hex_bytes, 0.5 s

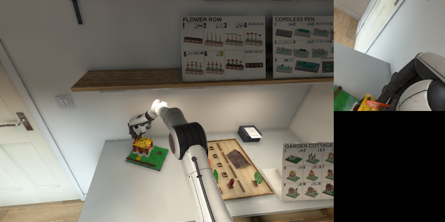R -192 695 757, -7 100 5, -95 -8 31, 0, tips 22 55 176, 34 76 178, 10 76 178, -14 61 80, -31 59 72. Base. Camera 823, 0 54 84, 100 0 0

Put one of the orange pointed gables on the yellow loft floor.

800800800800800800E3E7FD7A38038038648027FD8718038057D685C7F67EA836800800800
